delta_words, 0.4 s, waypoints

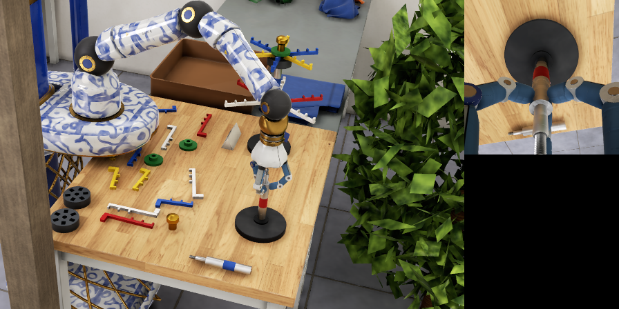R 159 1005 1383, 0 100 0, 52 0 -85, 17, tips 0 -17 132, 14 7 132, -13 10 132. Base. Camera 1132, 4 55 84, 100 -7 0

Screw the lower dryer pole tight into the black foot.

R left 2 up 1 near 2 cw 52 close 15t500506496i489496493m509493493 B500500500
